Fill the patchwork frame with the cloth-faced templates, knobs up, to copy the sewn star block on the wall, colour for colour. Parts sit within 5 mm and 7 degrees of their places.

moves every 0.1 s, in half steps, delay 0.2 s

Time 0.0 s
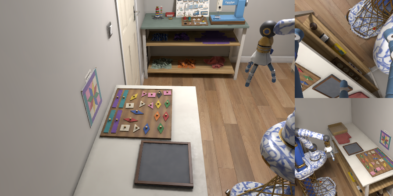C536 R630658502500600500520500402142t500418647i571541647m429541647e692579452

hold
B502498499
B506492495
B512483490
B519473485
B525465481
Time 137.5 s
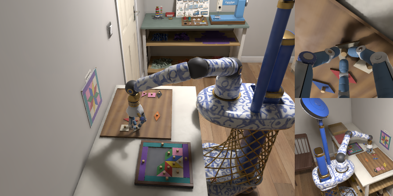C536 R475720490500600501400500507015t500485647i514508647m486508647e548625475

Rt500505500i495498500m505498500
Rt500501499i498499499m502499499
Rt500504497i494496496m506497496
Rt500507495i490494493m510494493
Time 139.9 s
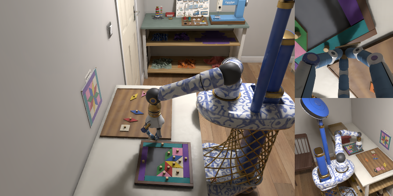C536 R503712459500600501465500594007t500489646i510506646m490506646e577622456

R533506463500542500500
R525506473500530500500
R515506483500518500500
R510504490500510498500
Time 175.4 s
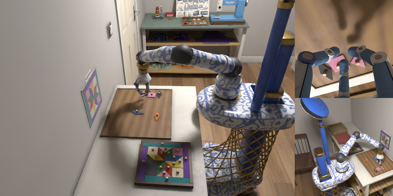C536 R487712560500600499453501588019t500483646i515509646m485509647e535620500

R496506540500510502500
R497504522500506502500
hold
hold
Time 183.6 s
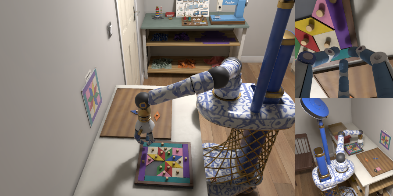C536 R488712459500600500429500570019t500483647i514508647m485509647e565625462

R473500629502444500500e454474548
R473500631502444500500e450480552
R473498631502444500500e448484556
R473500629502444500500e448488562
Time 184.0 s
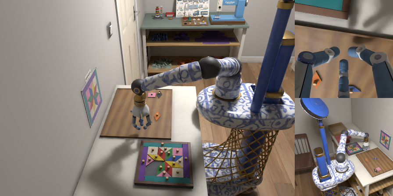C536 R482712486500600500407500536019t500483647i514508647m485509647e555619472

R475502619502450500500e450492562
R478504605500456500500e456496558
R483504583500464500500
R488506561502472500500
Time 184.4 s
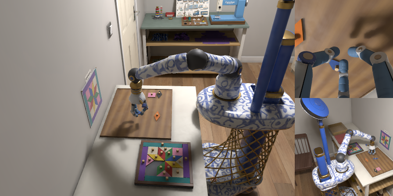C536 R478712510500600500400500503019t500483647i514508647m485509647e547617482

R494506538502482500500
R495504522500490500500
hold
hold
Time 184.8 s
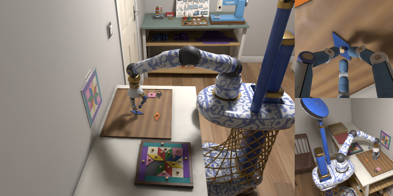C536 R475713524500600500402500482019t500483647i514508647m485509647e541617490

hold
R500512502
R500524502
R500530502
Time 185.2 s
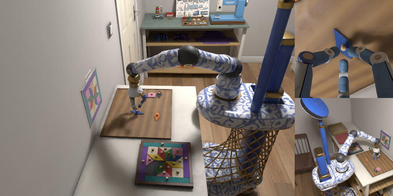C536 R475713525500600500402500480019t500483647i514508647m485509647e540618492

R502528500t500503500i498499500m503498500
R500522500t500505500i496497500m505497500
R500514500t500505500
Rt500505500i495497500m505497500
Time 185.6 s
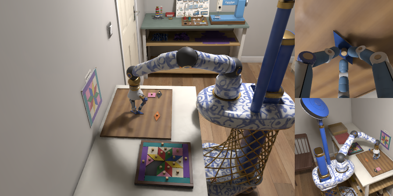C536 R475720525500600500402500480016t500484647i514508647m486508647e539620492

Rt500505500i495497500m506497500
Rt500502499i497499498m504498498
Rt500504497i493496495m508496495
Rt500508495i489494492m512493492
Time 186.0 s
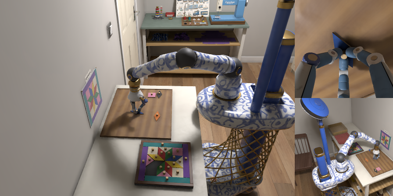C536 R475721525500600500402500480009t500488647i511506648m489506648e538621492

hold
R500498500m511494493
R500490500
R500480500
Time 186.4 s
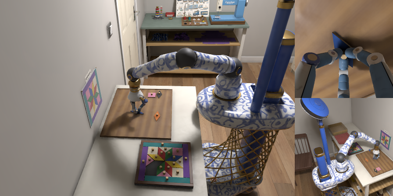C536 R475721525500600500402500480007t500489646i510505646m490505647e538621492

R502474498e510492492
R502470492500498500500e512490490
R505472474500494500500
R512478453500490500500
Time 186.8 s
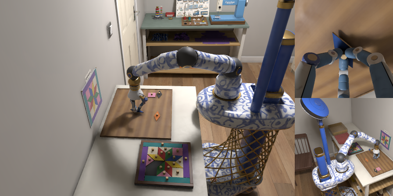C536 R475717525500600500402500480007t500489646i510505646m490505646e540619491

R521486425500486500500
R526492403500482500500
R530496389500478500500e548490448
R531498383500476500500e548496448
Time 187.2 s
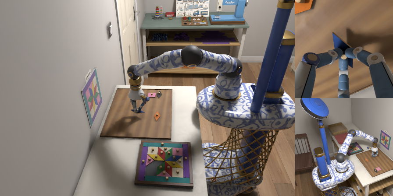C536 R478713513500600500404500472007t500489646i510505646m490505646e547614484

R531500381500476498500e546498454
R531500381500476498500e544500458
R531500381500476500500e544502460
R533500381500476500500e543506462
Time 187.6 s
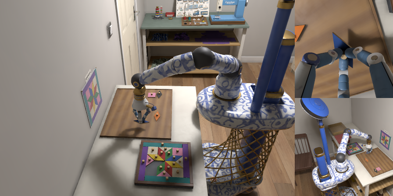C536 R483712491500600500409500458007t500489646i510505646m490505646e555614476

R533500381498476500500e539510464
R531500381498476500500
R531500381500476500500
R531500383500476498500
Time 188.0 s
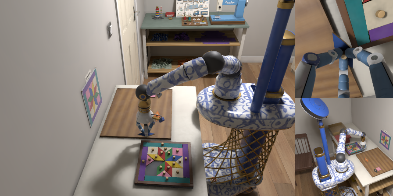C536 R491712462500600500420500441007t500489646i510505646m490505646e565616466

R530502391498478500500e517528473
R526504405498480500500e517530475
R521506425498484500500
R516508443498488500500
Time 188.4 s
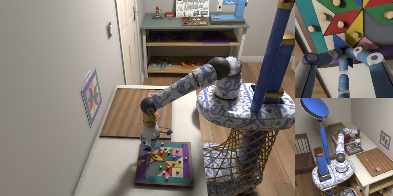C536 R496713441500600501430501429007t500489646i510505646m490505646e569620462

R509506464
R505504480500496500500
hold
hold
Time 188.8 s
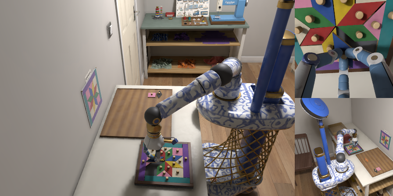C536 R500714428500600500436500423007t500489646i510505646m490505646e570625458

R500498500t500508496i490495495
hold
hold
hold
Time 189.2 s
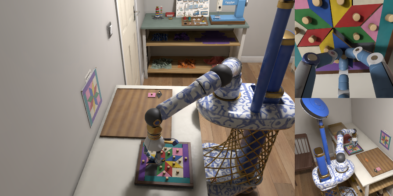C536 R500714427500600500437500422007t500489646i510505646m490505646e570625458

R500506502
R500514502
R500518500
R500518500
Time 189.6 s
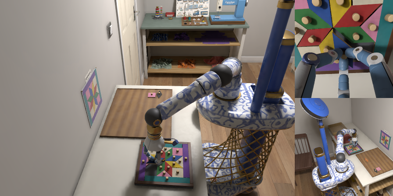C536 R500715427500600500437500422007t500489646i510505646m490505646e570626458

R500516500
R500512502
R500508502
R500504502
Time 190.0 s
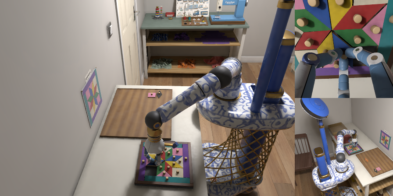C536 R500719427500600500437500422007t500489646i510505646m490505646e569627458

R500502502
hold
R500500502
hold
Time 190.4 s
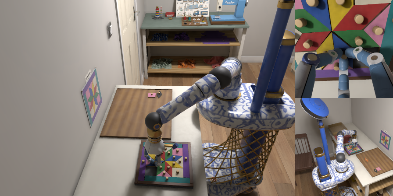C536 R500720427500600500437500422007t500489646i510505646m490505646e569627458

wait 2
R500500500t500504498i495497498m505497497
Rt500501500i499500500m501500500
Rt500499500i501500500m499500500
R500500500t500498500i501501500m499501500
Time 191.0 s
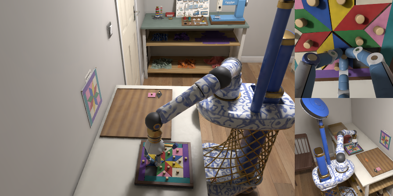C536 R500720428500600500437500422008t500489646i511506646m490506647e569627458

R500500500t500498499i502501499m498501499
R500498500t500497500i502501500
R500490500t500497500i503502500m497502500
R500480502
R500474504t500498500
R500472510
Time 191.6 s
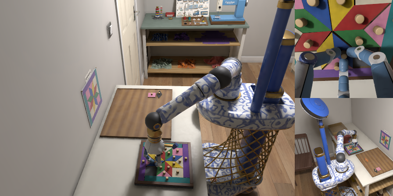C536 R500719427500600500437500422014t500485646i513507646m487507646e569627458

R499474530
R498478554e510466512
R497484586e511458518
R498490610e505450526
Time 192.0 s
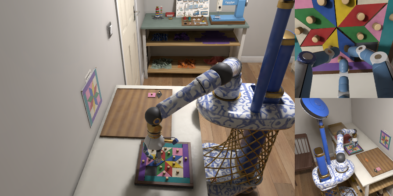C536 R500713432500600500437500422018t500483646i515508647m485508647e571621460

R497494626e497450532
R497498634e489454536
R498500638e482458541
R498500638e478462545
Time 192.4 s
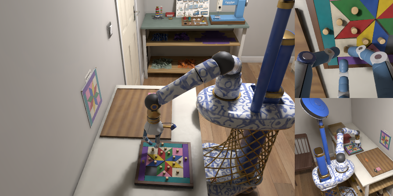C536 R500711452500600500437499422018t500483646i515508647m485508647e571612465

R496498638502498500500e472468547
R496498638e470474547
R498498638e466478549
R498500638e462482554
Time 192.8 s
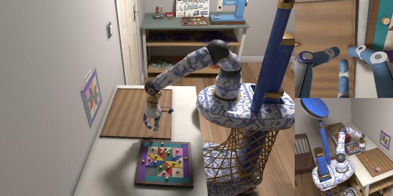C536 R499712481500600500437499422018t500483646i515508647m485508647e567604474

R498500638e460486556
R498500638e458492560
R498500638502498500500e456496562
R498498638e457500564
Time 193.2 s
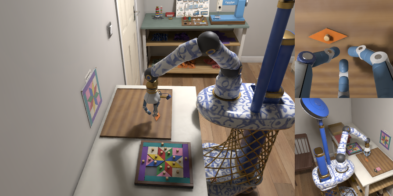C536 R499712514500600500438499422018t500483646i515508647m485508647e557599490

R498498638e455506568
R498500636e455510570
R497502626e459514568
R498504610e464516561
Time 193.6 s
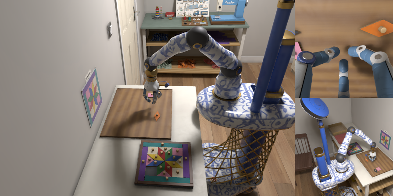C536 R499711539500600500439500421018t500483646i515508647m485508647e550599500

R499506586500498500500e472516549
R499506564
R500506540502500500500
R501504524
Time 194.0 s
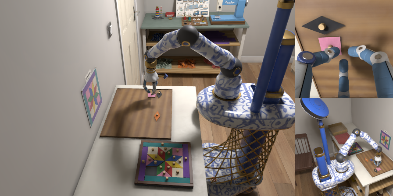C536 R498712563500600499439499421018t500483646i515508647m485508647e542602514

R500502510
hold
hold
hold
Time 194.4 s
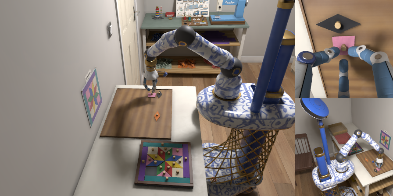C536 R498713569500600500439500421018t500483646i515508647m485508647e540604518

R500512500
R498524500
R498530500
R500528500t500502500i497499500m503499500
R502520500t500504500i496498500m505498500
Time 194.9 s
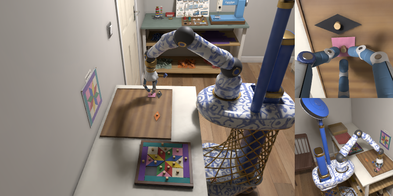C536 R498716569500600500439500421018t500483646i515508647m485508647e539605518

R500512500t500504500i496498500m505497500
R500506500t500504500i495497500m505497500
Rt500504500i495497500m505497500
Rt500501500i498499499m502499499
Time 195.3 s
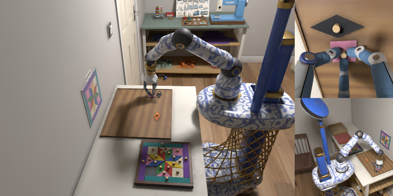C536 R498721569500600500439500421011t500486646i512507647m489507647e537607519

Rt500504498i494497496m506496496
Rt500507496i490494493m510494493
Rt500508496i489494493m511493493
R500498500
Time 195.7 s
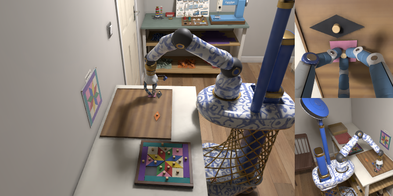C536 R498721569500600500439500421008t500487646i510506646m491505647e537607519

R500490500
R500480500
R500474498m511494494
R500470490
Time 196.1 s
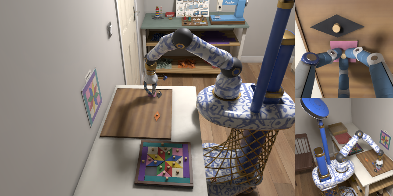C536 R498719569500600500439500421007t500488646i510506646m491505646e538607519

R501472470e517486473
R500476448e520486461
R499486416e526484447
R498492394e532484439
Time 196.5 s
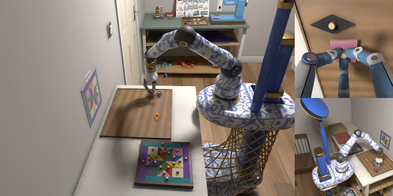C536 R498713563500600500439500421007t500488646i510506646m491505647e542603514

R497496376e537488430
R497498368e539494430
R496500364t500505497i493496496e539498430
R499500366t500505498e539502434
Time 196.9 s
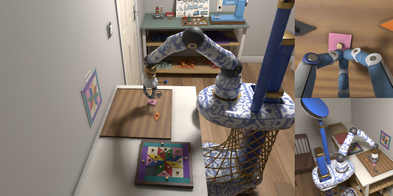C536 R497712542500600501439500421000t500491645i507503644m494503645e547600503

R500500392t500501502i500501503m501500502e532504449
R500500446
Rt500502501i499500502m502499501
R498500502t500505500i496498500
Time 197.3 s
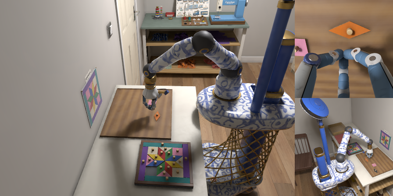C536 R497712517500600501439501421000t500491646i507504646m494503646e555601489

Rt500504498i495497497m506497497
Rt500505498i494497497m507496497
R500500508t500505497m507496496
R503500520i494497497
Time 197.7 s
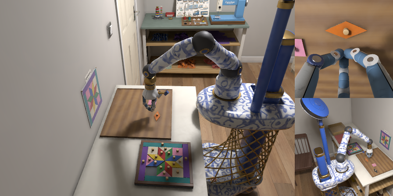C536 R497712517500600501439500421000t500492647i507504647m494504647e555601489

R504498544
R503498566t500505498
R503500586500502500500t500503498i496498497m504497497e476498539
R506500600t500497499i502501499m498501499e472500545
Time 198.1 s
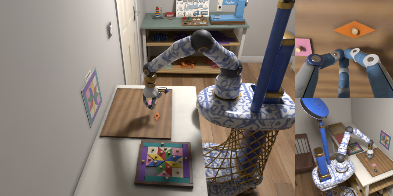C536 R497712525500600500439500421000t500492647i507504647m494503647e553600493

R506498592t500492499i507504499m492504499e474502545
R505498572t500491500i508505500m491505500e481502537
R504500548
R501500528
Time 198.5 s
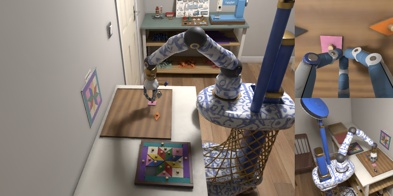C536 R498712543500600500438500421011t500486646i511506646m489506646e548600503

R501498514
hold
hold
R500518500
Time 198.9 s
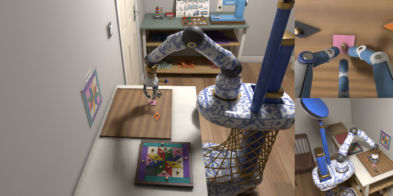C536 R499712547500600500438500421019t500483647i515509647m485509647e547600505

R498536500
R498538500
R500530502t500503500i498499500m503498500
R500520500t500505500i496497500m505497500
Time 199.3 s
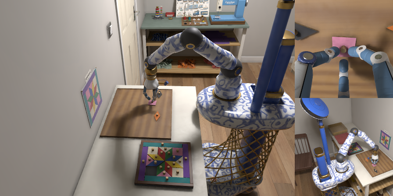C536 R498717547500600500438500421019t500483647i515509647m485509647e546602505

R500514500t500505500m505497500
Rt500505500i495497500m506497500
Rt500505500i495498500m506497500
Rt500502499i497499499m504498498
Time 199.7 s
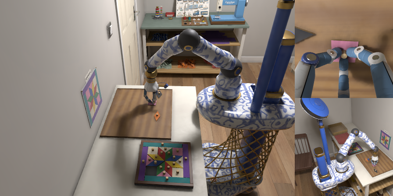C536 R498721547500600500438500421010t500488647i512506647m489506648e543604506

Rt500505497i493496496m508496495
Rt500508495i489494493m511493492
Rt500509495i489494493m512493492
hold
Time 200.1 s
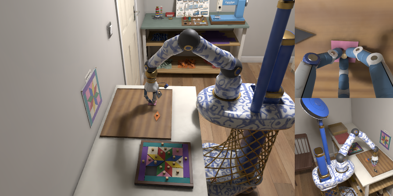C536 R498721547500600500438500421008t500488647i511506647m490506647e543604506

R500490500
R500480500
R500474498e512490492
R500470492e514490487
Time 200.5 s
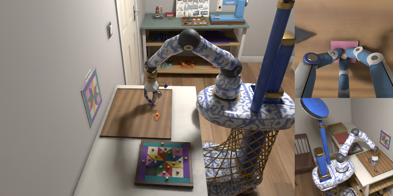C536 R498719547500600500438500421007t500489646i511506646m490505647e543604506

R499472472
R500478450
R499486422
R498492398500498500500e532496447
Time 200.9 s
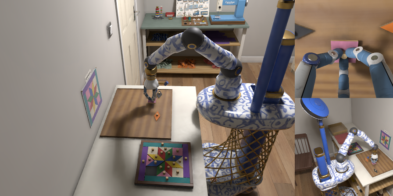C536 R498713542500600500438500421007t500489646i511506646m490505647e548600502

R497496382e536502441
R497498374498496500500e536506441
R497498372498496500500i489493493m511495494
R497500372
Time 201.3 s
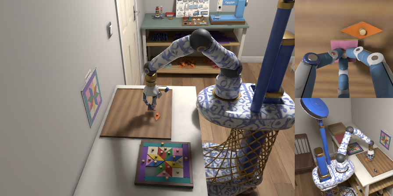C536 R498712522500600501439501421007t500489646i511507647m491504646e554600493

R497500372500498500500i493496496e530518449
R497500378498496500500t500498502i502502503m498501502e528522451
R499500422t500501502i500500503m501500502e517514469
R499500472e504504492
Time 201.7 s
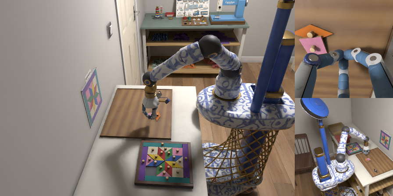C536 R497712491500600501441501419000t500492645i507504645m494503645e562604478

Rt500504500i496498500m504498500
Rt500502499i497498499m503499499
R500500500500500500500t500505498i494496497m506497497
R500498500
